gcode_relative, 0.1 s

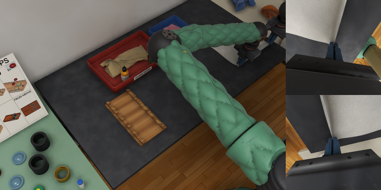R 571 -525 30, 8 0 -100, 100 0 8, 3. L 570 -290 31, 9 0 -100, -100 -1 -9, 3. Base. Camera 106 683 1091, 46 -37 -81, -62 -78 0

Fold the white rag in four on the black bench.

T1 G91 G1 X-10.5 Y-0.2 Z-0.9 A0.0 B0.0 C0.0 S5.0
T2 G91 G1 X-11.8 Y0.6 Z-0.3 A0.0 B0.0 C0.0 S5.4
